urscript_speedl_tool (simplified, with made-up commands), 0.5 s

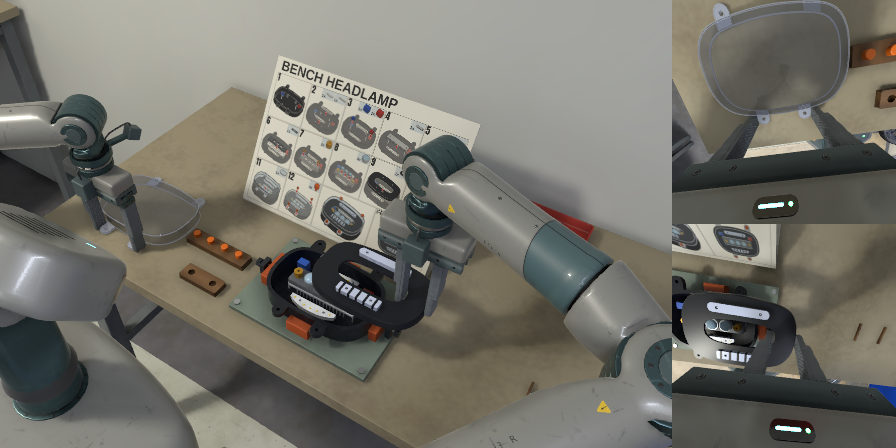R 137 727 580, 0 100 0, 85 -1 -53, 40. L -408 826 813, 1 100 0, 84 -1 -54, 98. Camera 840, 1 70 72, 100 -2 0

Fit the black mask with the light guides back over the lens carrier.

right: speedl(in_tool([-0.012, -0.122, 0.057, 0.00, 0.01, -0.02]), a=5)
right: rq_move(255)
left: speedl(in_tool([0.000, -0.001, 0.000, 0.00, 0.00, 0.00]), a=5)
left: rq_move(81)
